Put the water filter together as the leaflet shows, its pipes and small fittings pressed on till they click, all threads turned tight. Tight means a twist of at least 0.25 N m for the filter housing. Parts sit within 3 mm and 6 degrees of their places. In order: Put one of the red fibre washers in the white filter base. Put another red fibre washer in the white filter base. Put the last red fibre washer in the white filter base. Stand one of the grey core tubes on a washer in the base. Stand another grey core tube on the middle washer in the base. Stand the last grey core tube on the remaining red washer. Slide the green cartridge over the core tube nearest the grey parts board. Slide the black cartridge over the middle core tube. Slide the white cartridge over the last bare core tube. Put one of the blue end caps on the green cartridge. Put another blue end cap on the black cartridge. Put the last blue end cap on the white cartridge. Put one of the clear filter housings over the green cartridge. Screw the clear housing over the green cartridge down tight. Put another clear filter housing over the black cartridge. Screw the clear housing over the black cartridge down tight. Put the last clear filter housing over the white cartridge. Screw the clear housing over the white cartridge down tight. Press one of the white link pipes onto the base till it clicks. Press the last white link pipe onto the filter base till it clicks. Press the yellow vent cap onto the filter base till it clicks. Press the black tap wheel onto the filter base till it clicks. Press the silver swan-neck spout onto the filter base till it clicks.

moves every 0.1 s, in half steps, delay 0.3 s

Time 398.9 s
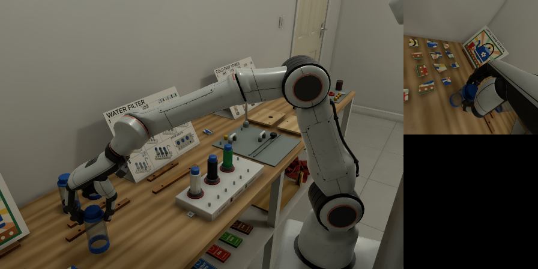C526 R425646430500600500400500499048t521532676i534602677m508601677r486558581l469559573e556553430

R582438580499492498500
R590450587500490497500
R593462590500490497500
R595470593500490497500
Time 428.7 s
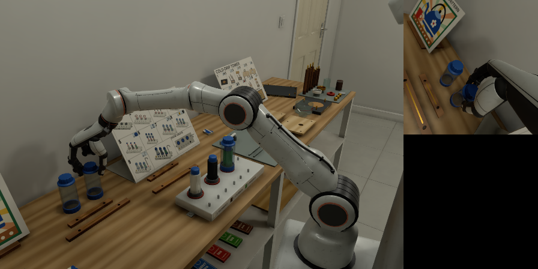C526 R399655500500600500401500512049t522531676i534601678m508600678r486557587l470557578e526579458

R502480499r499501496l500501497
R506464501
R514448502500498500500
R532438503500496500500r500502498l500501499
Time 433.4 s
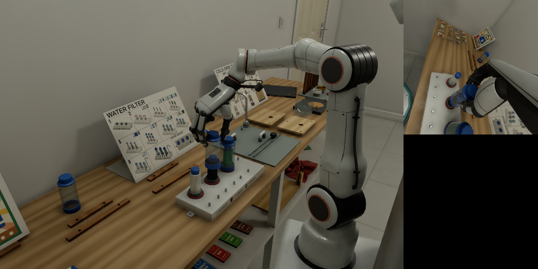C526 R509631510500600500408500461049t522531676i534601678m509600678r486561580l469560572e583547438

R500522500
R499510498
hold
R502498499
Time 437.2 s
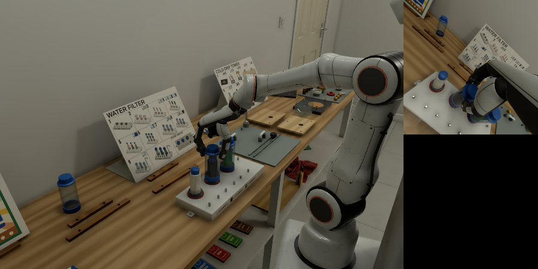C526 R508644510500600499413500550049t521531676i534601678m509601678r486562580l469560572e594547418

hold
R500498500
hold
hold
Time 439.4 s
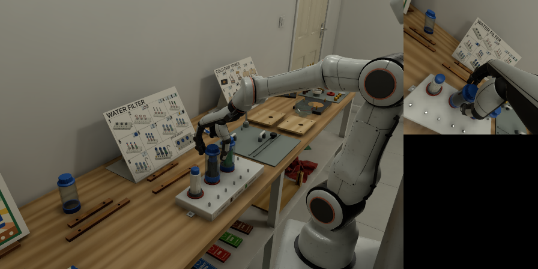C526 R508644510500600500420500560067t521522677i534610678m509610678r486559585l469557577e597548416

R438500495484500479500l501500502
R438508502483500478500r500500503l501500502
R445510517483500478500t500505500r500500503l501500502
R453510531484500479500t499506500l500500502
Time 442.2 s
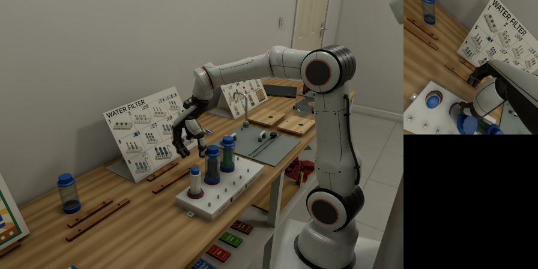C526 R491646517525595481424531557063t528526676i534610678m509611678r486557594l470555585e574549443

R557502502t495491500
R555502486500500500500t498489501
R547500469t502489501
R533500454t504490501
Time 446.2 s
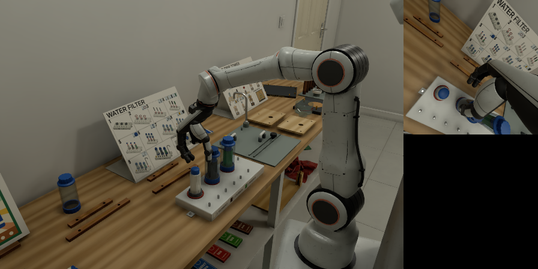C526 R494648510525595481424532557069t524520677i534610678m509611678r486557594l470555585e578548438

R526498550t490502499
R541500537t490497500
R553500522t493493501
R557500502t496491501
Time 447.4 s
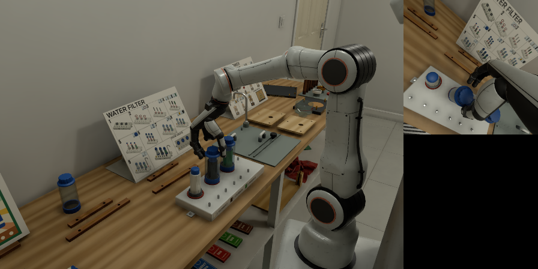C526 R507648515524595482424530557072t517517677i534610678m509611678r486557594l470555585e581547437

R516488488518500527500t499505500
R514492492516502523500
R514492495513502517500
R508496497509500511500
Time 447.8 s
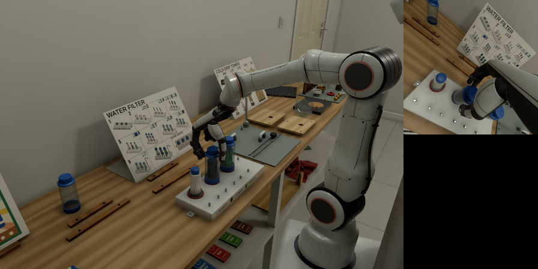C526 R507646510512599492420514559070t523520677i534610678m509611678r486557594l470555585e590547426

hold
hold
hold
Ri500499500m500499500
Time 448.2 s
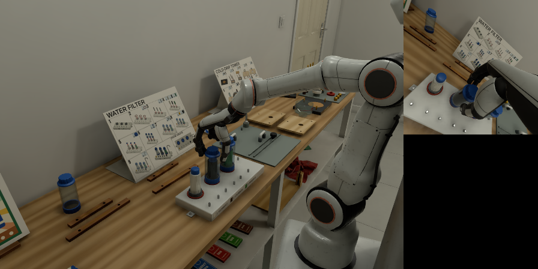C526 R509645510500600500420499560067t522522677i534610678m509611678r486557594l470555585e597548416

Rt500505500i500495500m500494500
hold
Rt500505500i500495500m500494500
Rt500504500i500495500m500494500
Rt499504500i500495500m500494500
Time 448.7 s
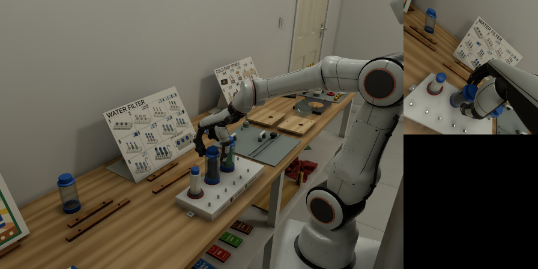C526 R508645510500600500420500560064t522523677i534609678m509609678r486557594l470555585e597548416

Rt499504500i500495500m500499499
Rt500501500i500499500m500498499
Rt501511498i499495499m500493498r500500498l500501498
Rt502521495i498490497m499487496r500500496l501500496
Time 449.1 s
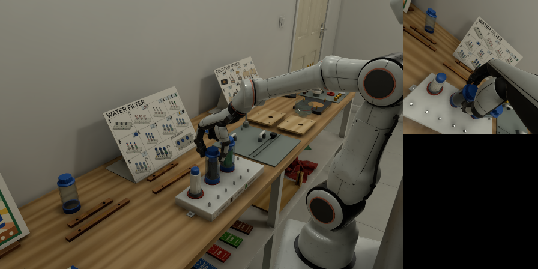C526 R508645510500600500420500560053t522529677i534602678m509603679r486557594l470555585e597548417

Rt502527493i498486496m499484495r500500496l501501496
R502498499500508500500r500500496l501501496
R502498499500520500500t502526493i499486497m500484495r500500496l501501496
R502498499500528500500t502526494r499500496
R502498499500530500500t504526494r499501496l500501497
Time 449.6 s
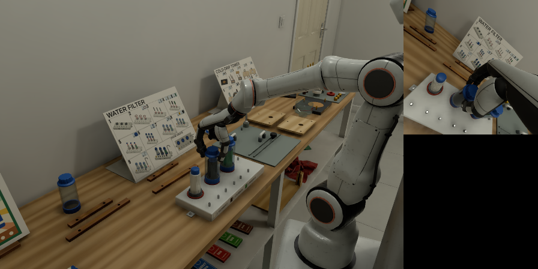C526 R508646510500600500420500560049t522531676i533601678m509602678r486557591l470556581e596548417

R502498499500532500500t507526494r500501496l500501497
R502498499500532500500
R502498499500528500500t510526494m498482495r500501496l500501497
R503498500500522497500
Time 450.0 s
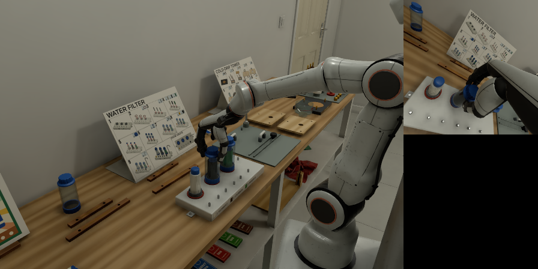C526 R508646510500600500434500575048t517532676i535600677m510603678r486557585l470557576e599548416

R504498499500516497500t514526494r499501497
R500498500500496503500
R502498499500492503500t516526494r499502499l500501499
hold
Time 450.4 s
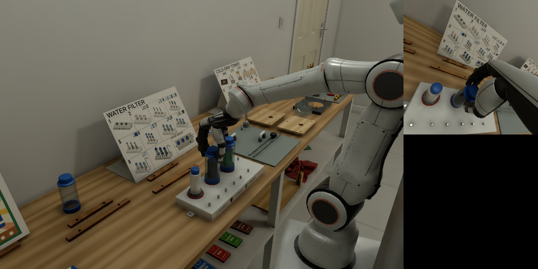C526 R508646510500600500446500584047t514532676i535599677m509603678r486558581l469558573e600548416

hold
Rt515527494i496488498r500502499
R500500500500500500500
hold
Rt516527494i497487497
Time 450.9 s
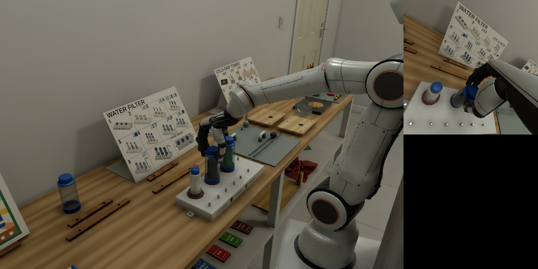C526 R508646510499600500443499582047t516532676i535599677m509602678r485560580l469560572e600548416

hold
Rt512519496i498491498m500488497
Rt503506499i499497499m500497499
Rt500499500i500501500m500501500
Rt500499500i500502500m500501500
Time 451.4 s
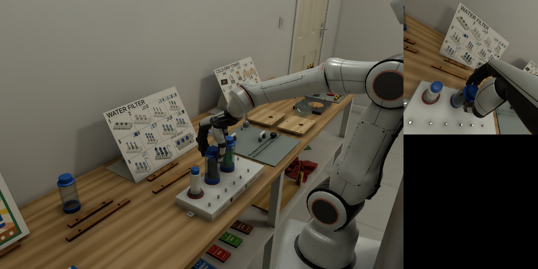C526 R508646510499600501441499581048t517532676i534599678m508602678r486561579l469560572e600548416

R502500499t500498500i500502500m500502500
Rt500498500i500502500m500502500
Rt501494500i500507500m500506500r500499502l500499502
Rt503495500i499508500m500506499r501498506l500498505
Rt504496500i499506500m501503499r501495507l501496506
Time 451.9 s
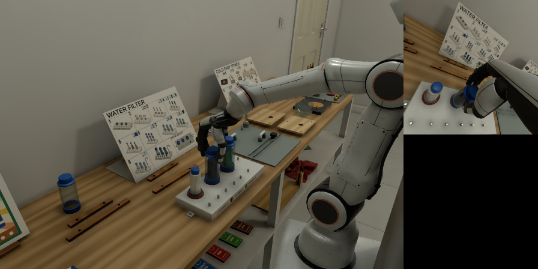C526 R508646509499600500443499582053t517529676i534602678m508605679r486561579l469560572e600548416

Ri500502500r500498508l500499506
Rl501500502
Rm500499500r499501505l501500502
Rt501500501r500500503l501500502
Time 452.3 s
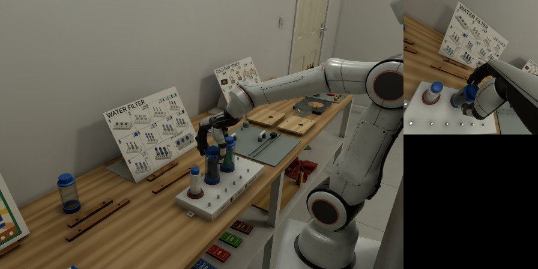C526 R508646509499600500443499582065t519524676i534609678m508610678r487558585l469557576e600548416

Rr500500503
Rr500500503l500500502
Rl500500502
Rl500500502
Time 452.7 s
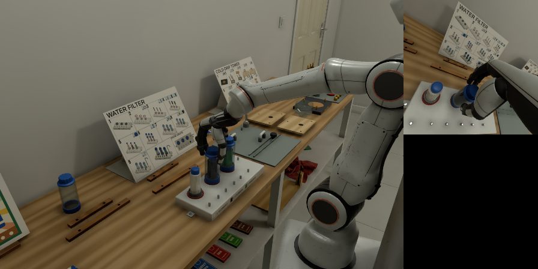C526 R508646509499600500443499582065t521523677i534609678m509609678r486558592l470557581e600548416

R501498502500502500500l500499502
R501500502500504500500
Rl501499501
R500500500
hold
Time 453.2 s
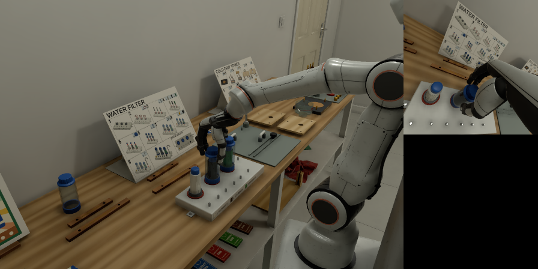C526 R508646510499600500443499582065t521524677i534609678m509609678r486558594l469556583e600548416

hold
R500484500t500499500m500501500
R500462500
R496436498
R490418497
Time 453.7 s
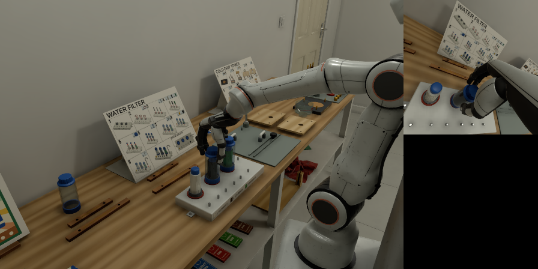C526 R508646510499600500444499583065t521524677i534609678m509609678r486558594l470555584e600548416

R460428491499496498500
R415460482499490498500
R385490475499486498500
R374504471500484500500
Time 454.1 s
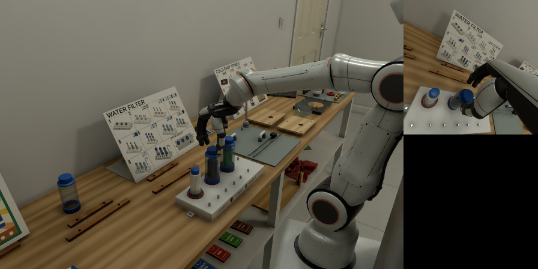C526 R507633509499600501445499583066t521523677i534609678m509610678r486558594l470555584e602549414

R377508471498484501500
R377508471500482503500
R377508471500480503500
R374508471500480503500
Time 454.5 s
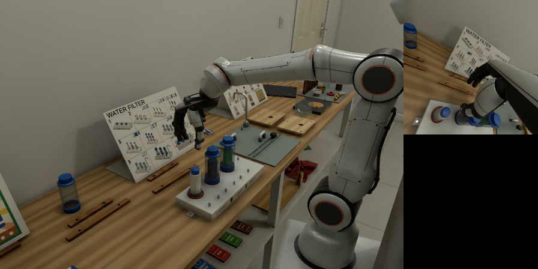C526 R485628504501600500437500578066t521523677i534609678m509610678r486558594l470555584e593547424

R377506471498480504500
R377506471499480506500
R378506473499480506500
R377508471500478503500
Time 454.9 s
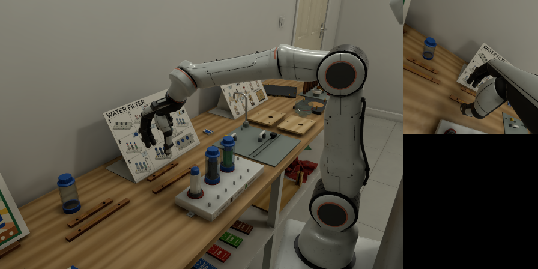C526 R458630498502600500427501568066t521523677i534609678m509610678r486558594l470555584e576548434

R378508473500480503500
R378506473499482506500
R380506472499482506500
R382506472501482504500
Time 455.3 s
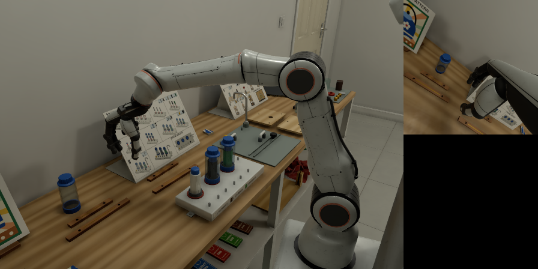C526 R431631491502600500417502556066t521523677i534609678m509610678r486558594l470555584e556554441

R392506478501486504500
R404506481499490506500
R422516484499492506500
R442528487501494504500
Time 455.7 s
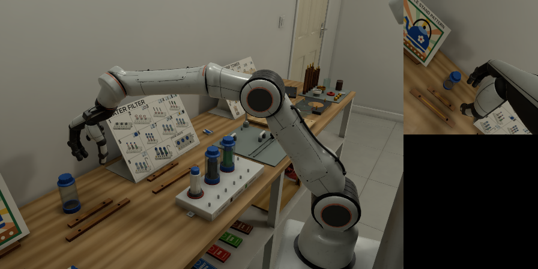C526 R405633485502600500410502544066t521523677i534609678m509610678r486558594l470555584e534567445

R467536493500496503500
R486534498
R497522502
hold
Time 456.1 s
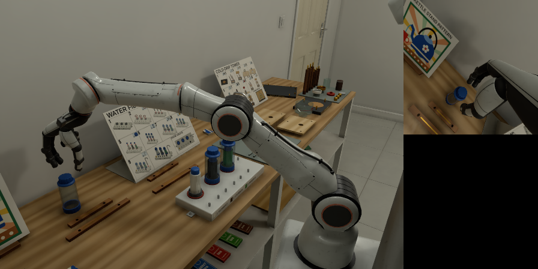C526 R386638480502600500407502538066t521523677i534610678m509610678r486558594l470555584e517585447

hold
hold
hold
hold
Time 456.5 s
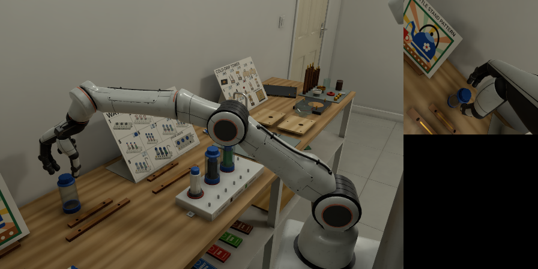C526 R385642480501600500407501537066t521523677i534609678m509610678r486558594l470555584e517585447

R503498500
hold
R504496502
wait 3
R500508503
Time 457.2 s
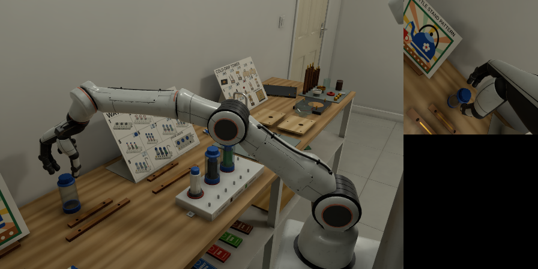C526 R385642480501600500407501537066t521523677i534609678m509610678r486558594l470555584e517585447

R498520507
R498534507
R500538503501500502500
R503538500
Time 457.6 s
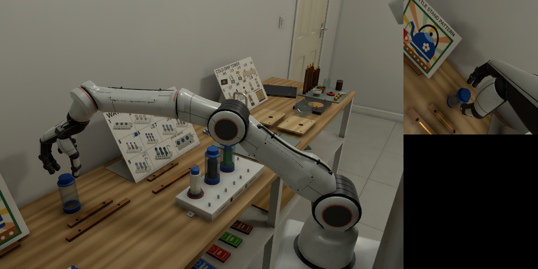C526 R385642480501600500407501537066t521523677i534609678m509610678r486558594l470555584e517585447

R503530500
R503524500
R503518500
R503508500
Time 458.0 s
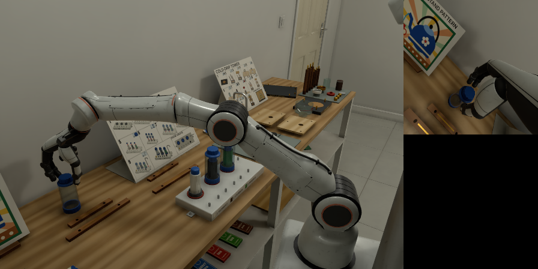C526 R384651481500600500407500537066t521523677i534609678m509610678r486558594l470555584e517586448

hold
hold
Rt500506500i500495500m500495500
hold
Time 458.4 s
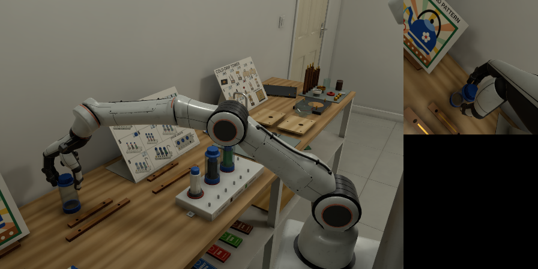C526 R384655481500600500407500537066t521523677i534609678m509610678r486558594l470555584e517586448

Ri500495500m500495500
Rt500505500i500495500m500495500
Rt500504500i500495500m500495500
Rt500500499i500495500m500495500
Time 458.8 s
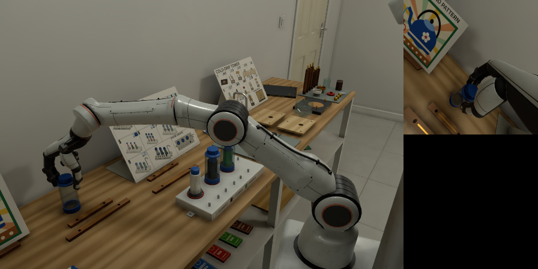C526 R384655481500600500407500537056t521528677i534605678m509606678r486558594l470555584e517586448

Ri499500500m500495500
Rt501508498i499497499m500498499r500500499
Rt502520497i499493498m500496498r500500496l500501497
Rt502530494i499488497m499491497l501500496
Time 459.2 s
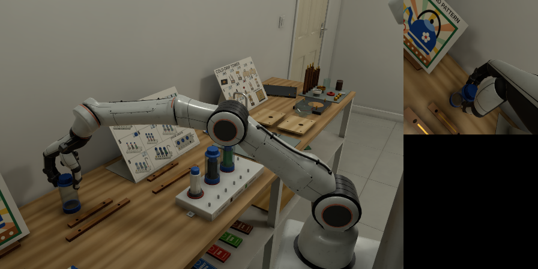C526 R384655481500600500407500537052t521528677i534601678m509601678r486558594l470555584e517586448

Rt502529493i499486497m499488496r500500496l501501496
Ri498485497r500500496l501501496
Rt502527494r500500496
Rr500500496l500501497
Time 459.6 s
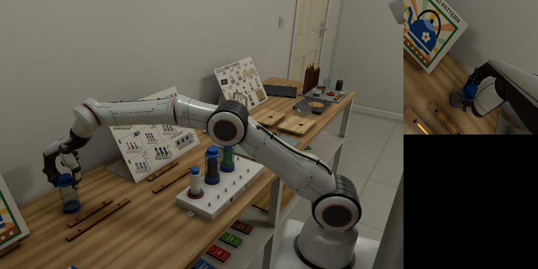C526 R384655481500600500407500537048t521532676i534602678m509601678r486557591l470556581e517586448

Rr500501496l500501497
R503492500
R503480500r499501496l500501497
R507464499
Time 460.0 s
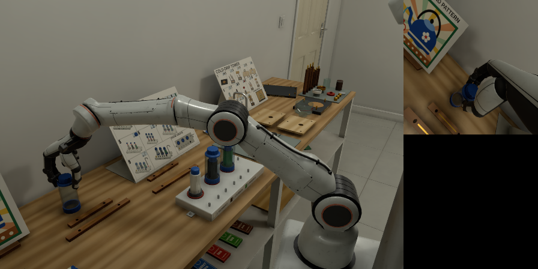C526 R384655481500600500407500537048t521532676i534602678m508601677r486557586l470557577e517586448

R518450501500498500500r499501497l500501497
R542444503500494500500
R573446507500488500500r500502498
R599452507500482500500
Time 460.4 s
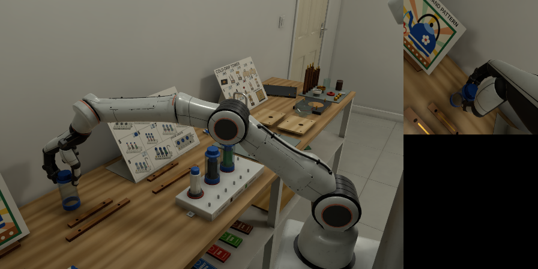C526 R386649481500600500407500537048t521532677i534602678m508601677r486559581l469559573e518583447

R616454509499478498500
R623454509499476498500
R626454509499474498500
R625454507498472497500
